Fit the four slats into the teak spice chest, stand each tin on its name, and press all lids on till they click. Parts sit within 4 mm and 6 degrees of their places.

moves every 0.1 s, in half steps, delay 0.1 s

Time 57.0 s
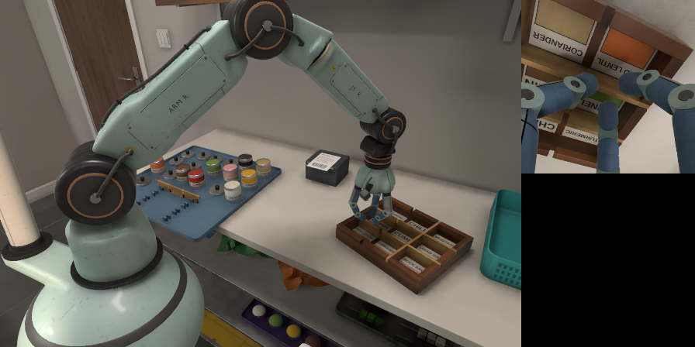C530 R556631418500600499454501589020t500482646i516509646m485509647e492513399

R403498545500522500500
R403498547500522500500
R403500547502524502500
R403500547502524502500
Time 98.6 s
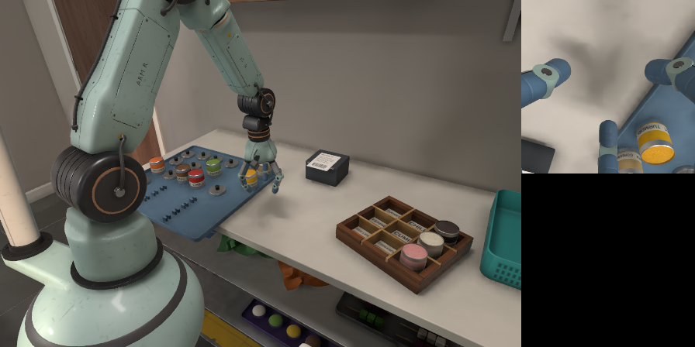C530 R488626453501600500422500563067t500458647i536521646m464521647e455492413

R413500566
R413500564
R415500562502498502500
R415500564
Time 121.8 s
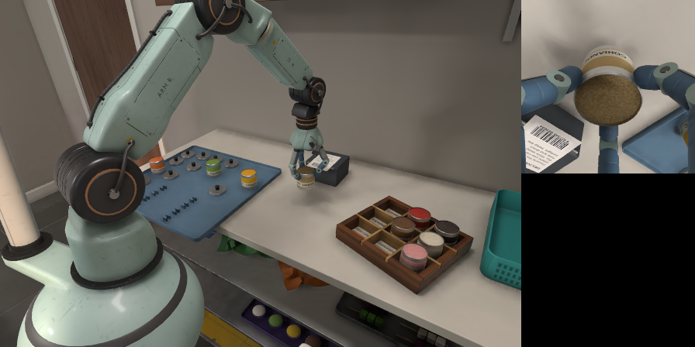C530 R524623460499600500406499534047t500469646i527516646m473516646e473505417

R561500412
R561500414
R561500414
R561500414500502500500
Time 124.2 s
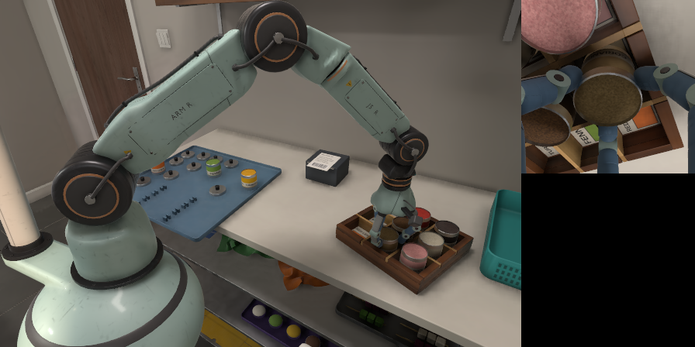C530 R565636402500600501407500536048t500468646i527516646m471516647e499518391

Rt500496500i504502500m496502500
Ri503502500
hold
R498494500t500498500i502501500m499501500
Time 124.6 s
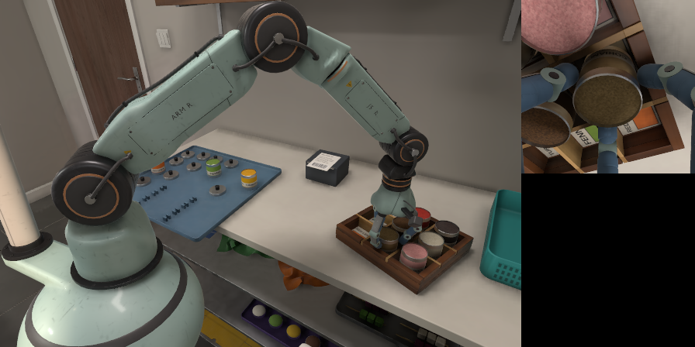C530 R565637402500600501407500536056t500464646i530518646m468518647e499518391

R498468502i502501500
R496440504t500495500i505502500m496503500
R482432518
R462440538m497502500
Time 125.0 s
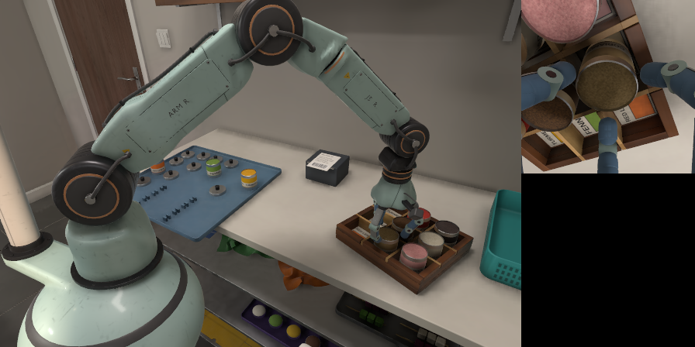C530 R564630403501600501407500536060t500462646i533519646m467519647e496514390

R444464557
R433488570
R428500575
R428500575
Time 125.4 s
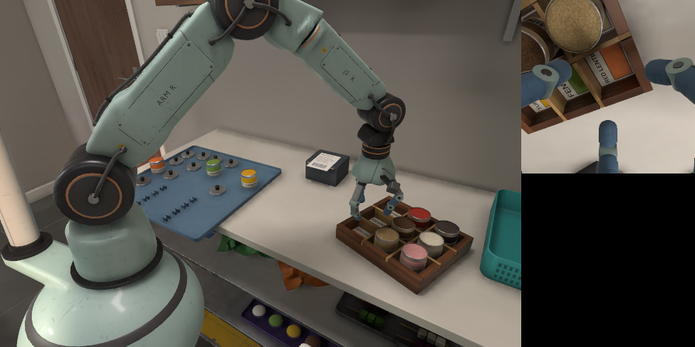C530 R553622414501600501407500536067t500459646i536521646m464521647e487505395

R426500575
R426500575500498502500
R428500575
R428500575
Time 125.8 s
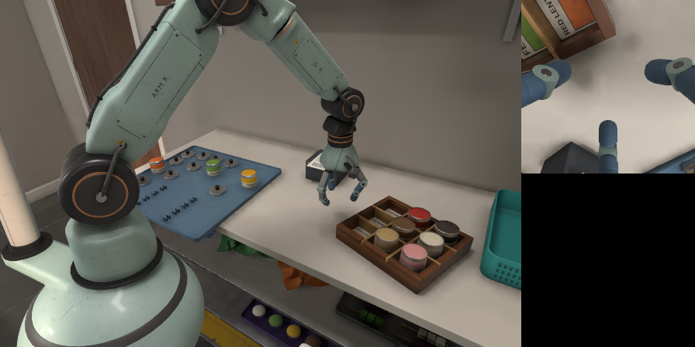C530 R537622431501600501406501535067t500459646i536521646m464521647e478501403

R426500573
R426500573
R426500575
R428500575
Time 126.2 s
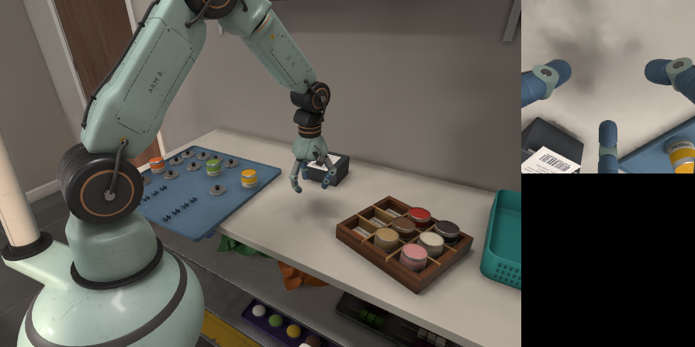C530 R521622447501600500406501535067t500459646i536521646m464521647e470498410

R428500573
R428502573500498502500
R426502575
R426504575
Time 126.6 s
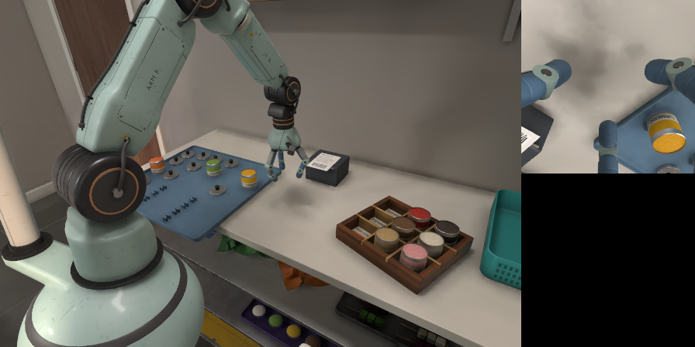C530 R505622463500600500406500534067t500459646i536521646m464521647e462498417

R428506573
R428508573
R430512574
R433516568
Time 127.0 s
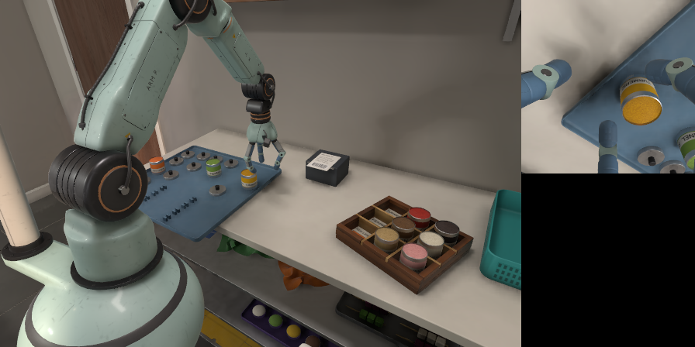C530 R489623480500600500406500534067t500459646i536521646m464521647e455501425

R449522551
R466524535
R484516517
R495504506
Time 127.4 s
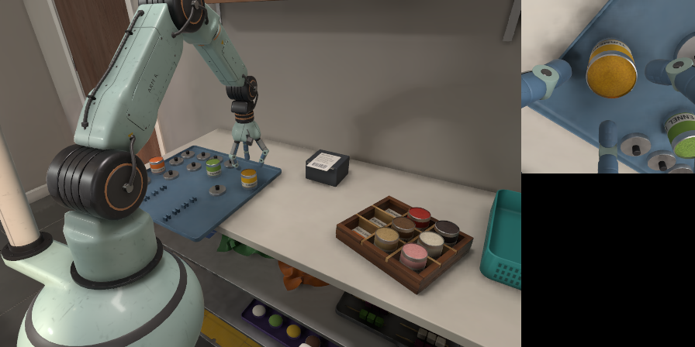C530 R477628491500600499406500534067t500459646i536521646m464521647e451506433

hold
R500500498500498500500
hold
R500504500m501500500
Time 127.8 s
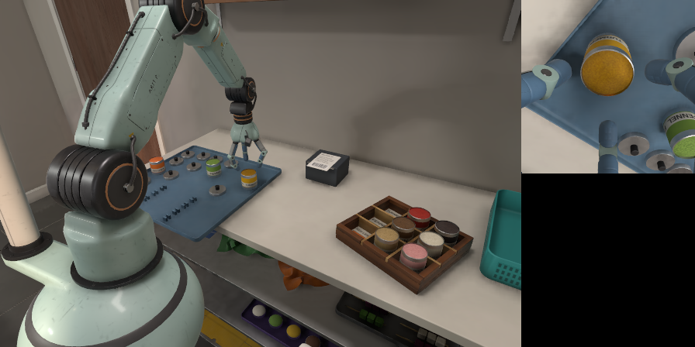C530 R477628492500600500406500534067t500459646i536521646m464521647e451506433

R500526500t500507499i492495499m509495498
R500548500t500504501i497498501m504498500
R502550500t500504500i496498500m504498500
R502538500t500504501i497498501m503498501
